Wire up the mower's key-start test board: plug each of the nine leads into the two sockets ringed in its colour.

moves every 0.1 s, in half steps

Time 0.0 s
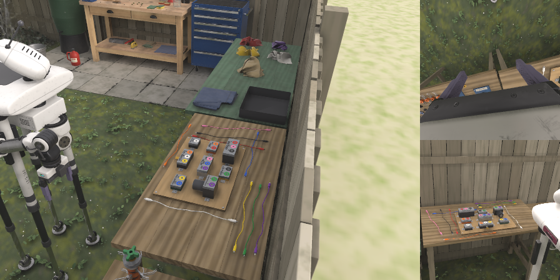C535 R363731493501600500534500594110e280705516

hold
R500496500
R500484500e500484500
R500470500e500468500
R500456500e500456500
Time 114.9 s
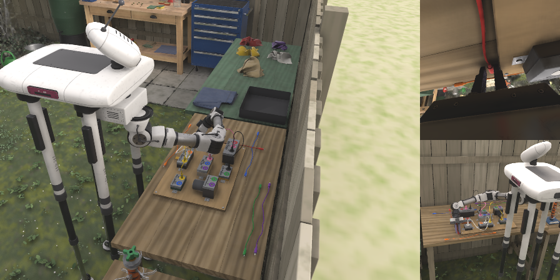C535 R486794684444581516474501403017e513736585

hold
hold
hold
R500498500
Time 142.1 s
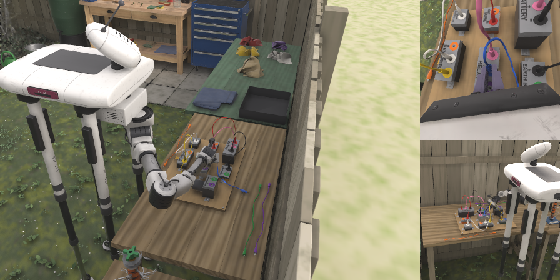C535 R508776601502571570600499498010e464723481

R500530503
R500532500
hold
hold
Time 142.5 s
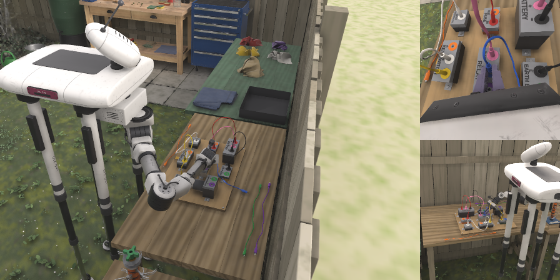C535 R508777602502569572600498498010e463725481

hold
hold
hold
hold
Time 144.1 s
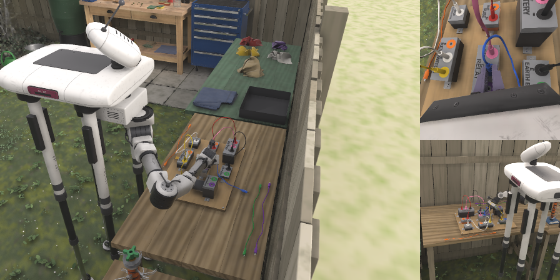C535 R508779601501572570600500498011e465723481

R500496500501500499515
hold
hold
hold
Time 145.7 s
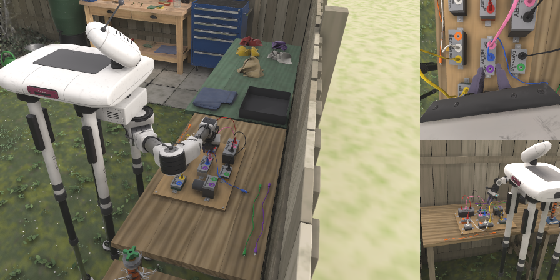C535 R508753594501593536600500499026e475685489

R503456497460500499500
R514466491475500501500
R529478480489498501500
R552490466493490502500
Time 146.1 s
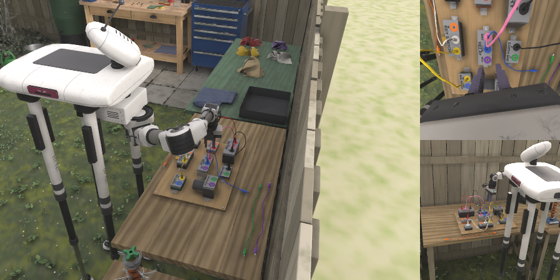C535 R511745593501598517600499499026e480673498

R571496453489480501500e515528498
R589498445481468497500e529538504
R598500438476458494500
R604506432471452493500
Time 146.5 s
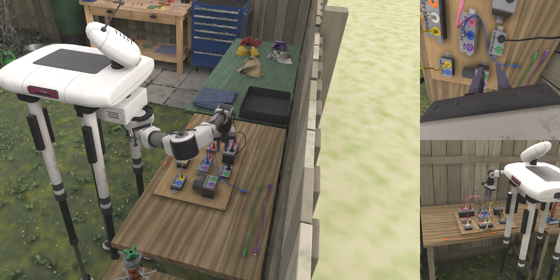C535 R527745582500600506598499519026e485679498

R604514432470448492500
R600532436468446488500e528502525
R593552441469446483500e524508518
R575578452472446480500e520522510
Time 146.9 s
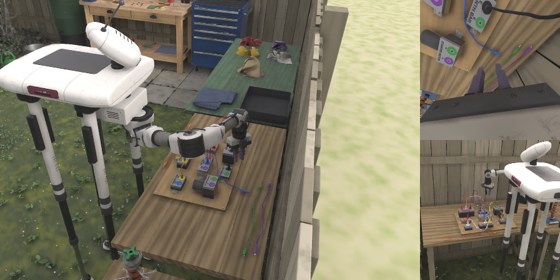C535 R545749571507599489587500549026e491681503

R556600464475446477500e516534501
R534616480476444476500e514538499
R519618490477444474500e511540497
R507606498483448474500e507538495
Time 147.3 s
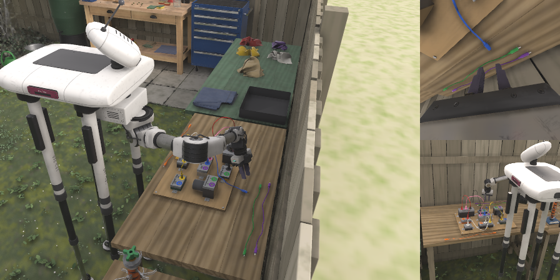C535 R556772564531592477559500581026e494688504

R501584501487452475500
R499560501492460479500
R499540501493472483500
R499522501497484492500
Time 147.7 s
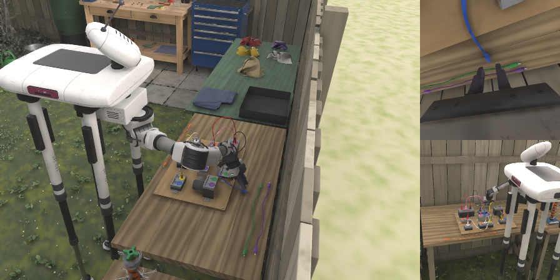C535 R557786564550585482534500594026e494694501

R499508501
hold
hold
R500518497500498500500
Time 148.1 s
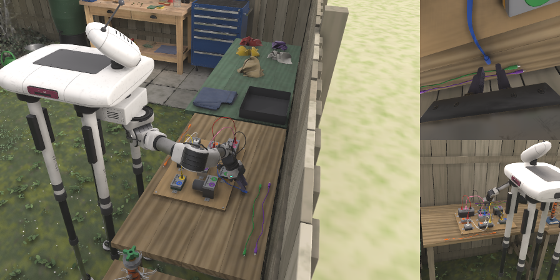C535 R557787564552584483532500595026e494695501

R500532497500496500500e504516501
R500534497500496500500
R499520499500498500474
R499510499
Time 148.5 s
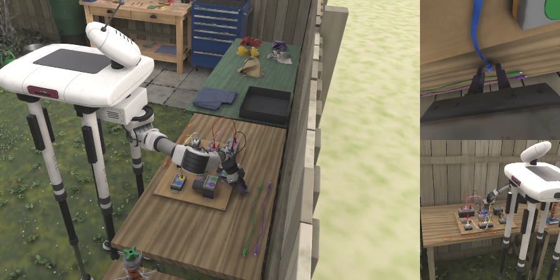C535 R557792563552584484530500596026e494698501

hold
hold
hold
hold
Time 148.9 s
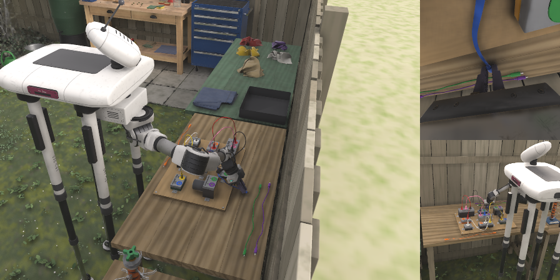C535 R557793563552584484530500596011e494699501

R500496500
R500480500
R499460501
R497434500503504508500e486448498
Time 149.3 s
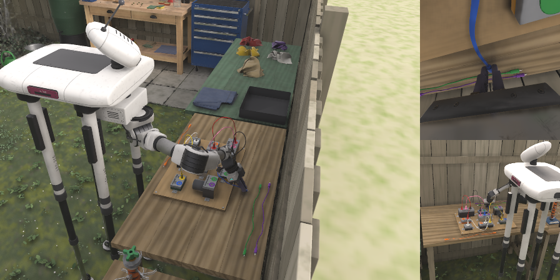C535 R557789563552584484530500596011e493696500

R492416500507508519500e482430502
R479402500512514532500e473422500
R456402504515516540500e465454485
R427416504519516544500e459490468
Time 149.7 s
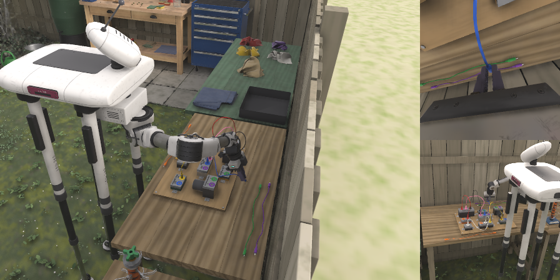C535 R552770564534593487537500593011e488683499

R401442506521516546500
R387470504522518544500
R380488505521518543500
R377498506524518543500e450524460
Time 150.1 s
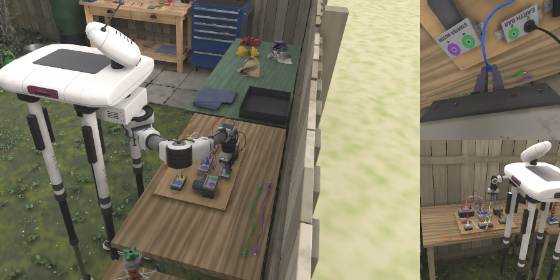C535 R531762565504600499548499588011e479685491

R376502504526518542500e442528459
R376502504526518542500e437534457
R376502504528518541500e428546454
R376502504529518539500e418550456
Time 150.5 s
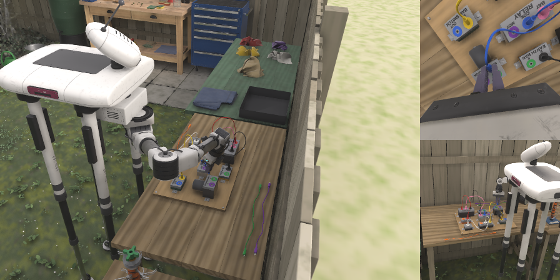C535 R506762565477596518559499581011e466692482

R377504503530518538500e408556458
R377510503530516538500e402560463
R383518502532516536500e395564471
R407534502529514531500
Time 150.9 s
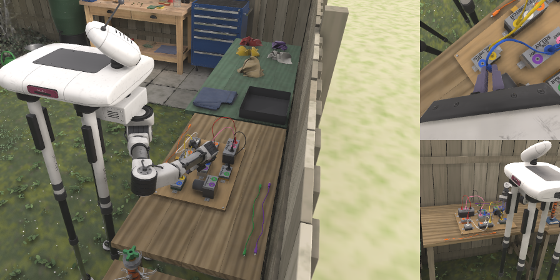C535 R481764565457581541568499573011e446703475

R436542502523512523500
R469544502512506513500
R489536501
R500522500
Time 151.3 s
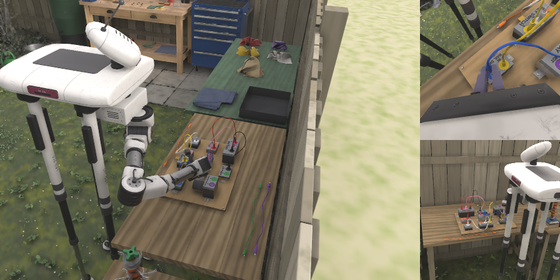C535 R473773565451571551572500569011e438712473

hold
hold
hold
R500512497
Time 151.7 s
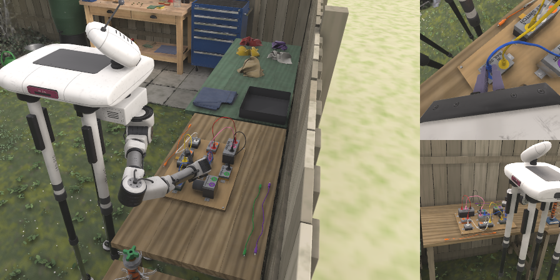C535 R473774565451571551572500569011e438713473

R501522496
R503524497
R503518500
R500516500
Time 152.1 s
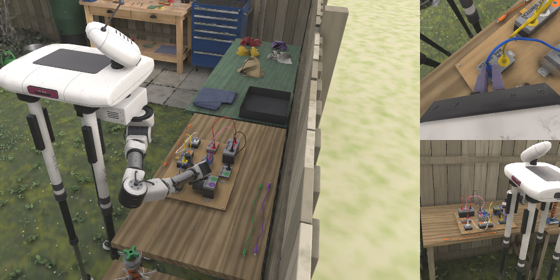C535 R473778564451571551572500569011e438715473

R500514500
R500518500
R499524501
R499526501
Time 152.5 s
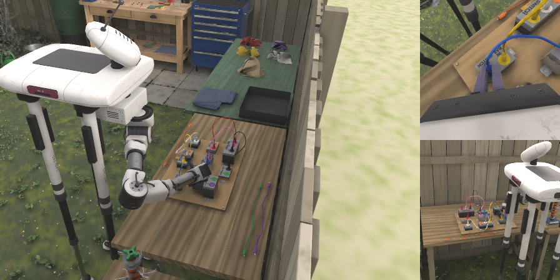C535 R473781564451571551572500569011e439717474

R499526501
hold
hold
hold
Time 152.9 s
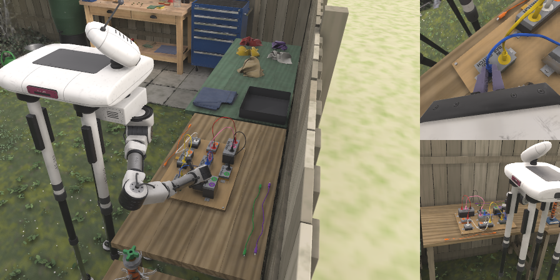C535 R473782564450569552572500569011e439718474

R499508501
R500498500
R500496500
hold
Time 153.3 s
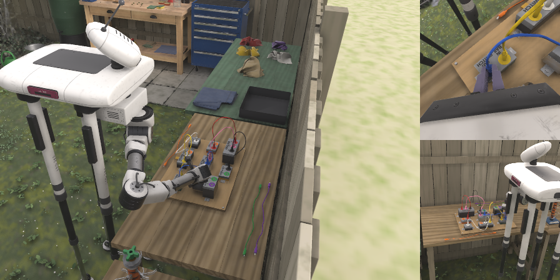C535 R473782564451571551572500569011e439717474

hold
R500496500500500500520
hold
hold
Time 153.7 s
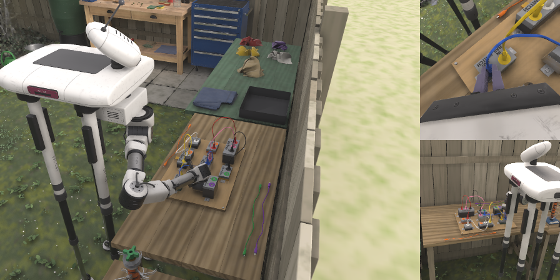C535 R473782564451571550572500569012e439717474

hold
hold
hold
R505494494
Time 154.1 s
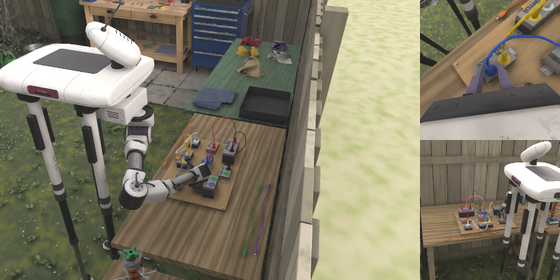C535 R473781564451571550572500569031e439717474

R513480485
R521458476e499472499
R527436473e497460497
R524414479497496497500
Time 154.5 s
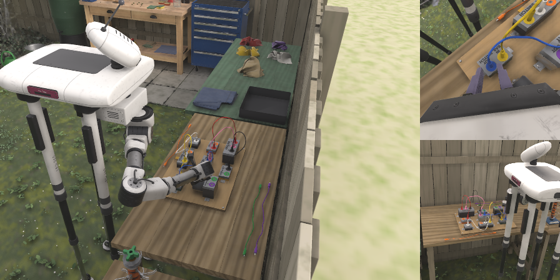C535 R477773560451571550572500569031e438712473

R519396490493486493500
R536404502488474487500
R574438510485466481500e606440522
R607470515483460477500
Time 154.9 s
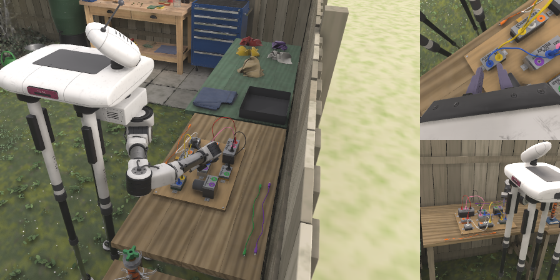C535 R486755560452579538561499580031e449700475

R621488517483456474500
R621496517484454470500
R621500514485454468500e608474559
R621502514488456468500e591476557
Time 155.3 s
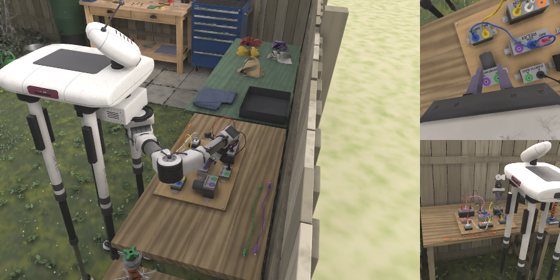C535 R510753564460591514533499594031e474694486

R623502516492456466500
R623502516494456465500
R623502516497456465500e555500544
R623502516499456465500e548498543
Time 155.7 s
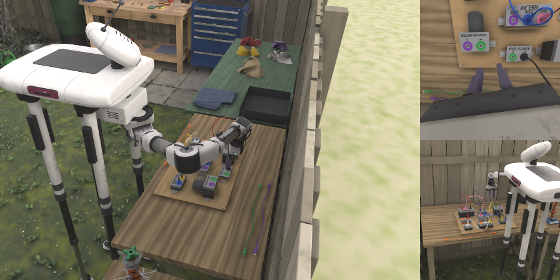C535 R534753568480598501503499600031e488692497

R624502514502454464500e539504535
R624502514504454466500e533512529
R623502516507456466500e530518527
R623510516509456465500e525530520
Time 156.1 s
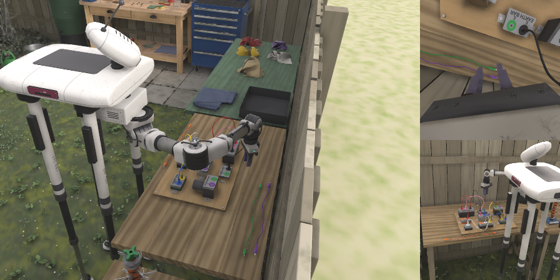C535 R559753571502600501472499596031e496694503

R623520516512456465500e524538518
R613540515515454468500
R601562513517454469500
R580586510520456469500
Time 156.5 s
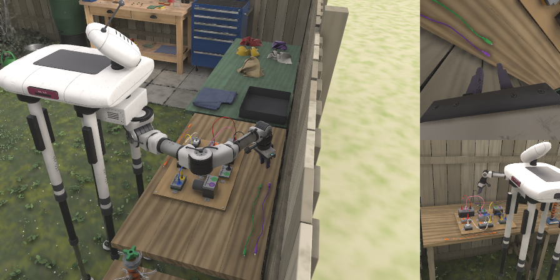C535 R581760575521597515443499582031e500705507

R554606505521456470500e488598487
R530608503524456473500e470604479
R513594501524456476500e464602481
R506574500523462480500e467590489
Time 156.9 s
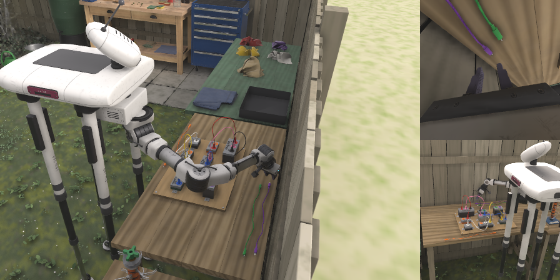C535 R589780576529588538421500561031e496725504

R501554501519470485500e474568496
R500532500514480491500
R500514500507490495500
hold
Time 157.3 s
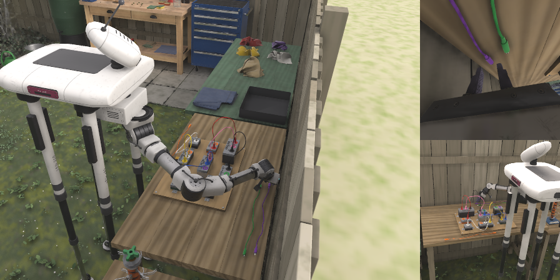C535 R590787575528581551412501548031e492735503

hold
R500518500
R500532500499500501500
R499534501
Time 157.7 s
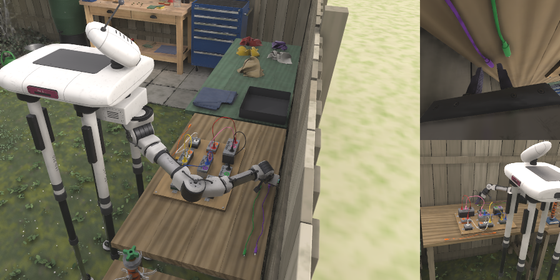C535 R590791575528581551412501548031e492736504

R499520501500500500469
hold
hold
R500500500
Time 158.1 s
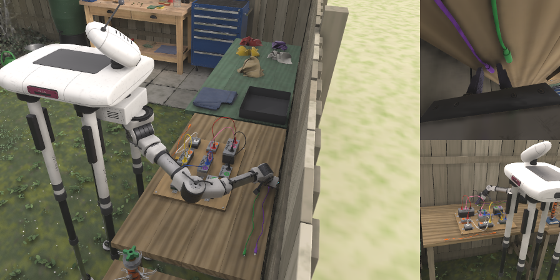C535 R589793576528581551412500548022e492738505

hold
hold
R500498500
R500482500
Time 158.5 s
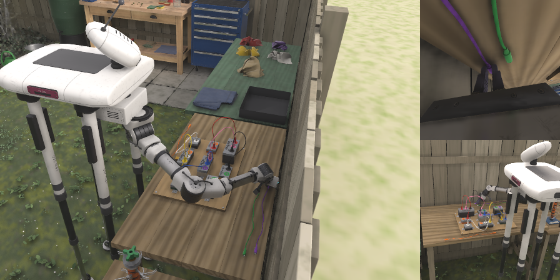C535 R589793576528581551412501548010e492738505

R500460500499500501500e502474491
R500434500493508505500e512446489
R500414500488518508500e516428491
R499394501480528514500e528400501
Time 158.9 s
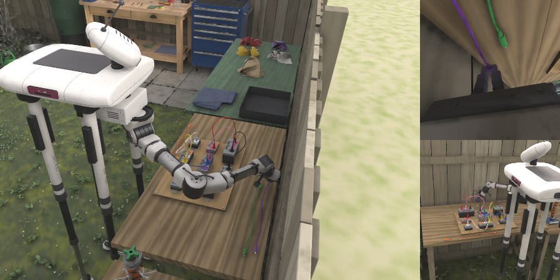C535 R589784575529583547414500551010e494729503

R494382500476536518500e533388514
R482378502473540524500e535380523
R464384508475540526500e526382528
R437404513478542528500
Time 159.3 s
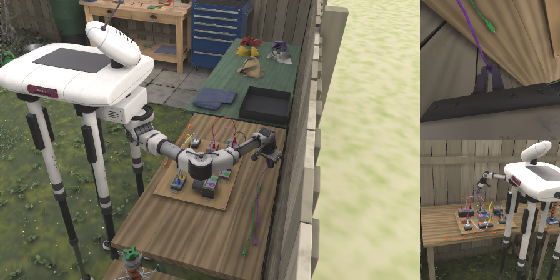C535 R586757577525594523432500573010e500705507

R413420519479542530500
R392446522479542532500e501432517
R382470524482540535500e499444516
R375490525485542535500e499460513
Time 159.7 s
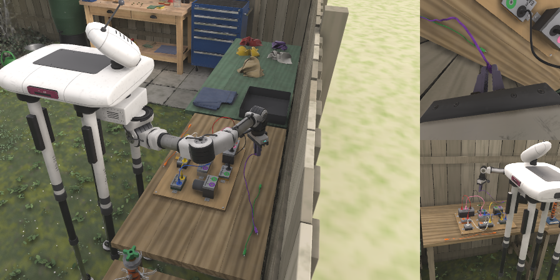C535 R565745581508600504456500590010e500690510

R374498527489542536500e499476507
R374502527491542537500e499490501
R374502527495542539500e497496497
R373504528497542540500e494500492
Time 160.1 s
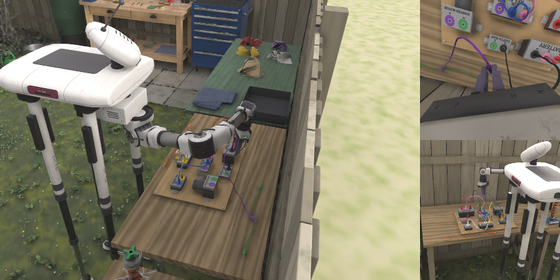C535 R540744586484599497484500599010e500686511

R374506527499542540500e491506486
R375518525502542540500e487520478
R380534527506542538500e483534468
R398560524509542538500
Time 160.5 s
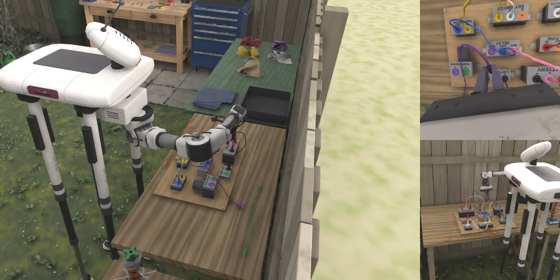C535 R518747590462593503509500600010e497689507

R420580520511542536500
R451586513513542536500
R476578508513540533500
R495560503513534528500e476566470
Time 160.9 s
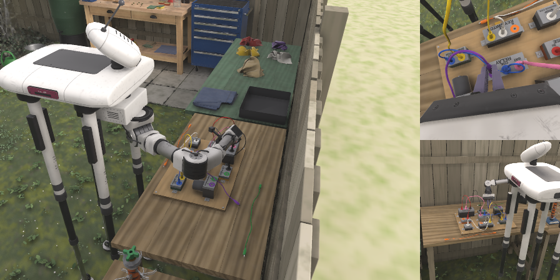C535 R504764593443578526541500591010e494705499

R499542501511526518500
R500520500506514508500
R500508500
R500500500500500500500
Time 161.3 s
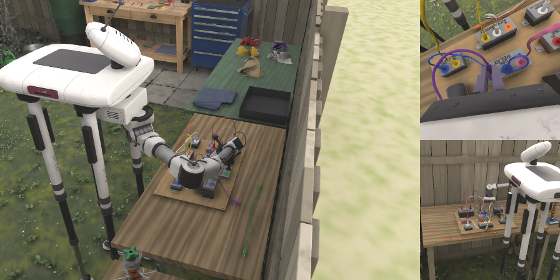C535 R504770593440571536551500586010e491711497

hold
R501500499501500501500
R508510497506500508500
R514520494509500516500
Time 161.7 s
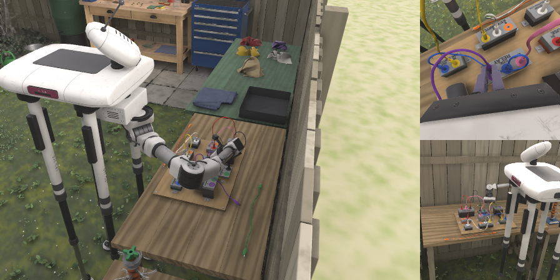C535 R505770593438569537551499586010e491713497

R511522494
R504518498503500505500
R500514500
R499514501
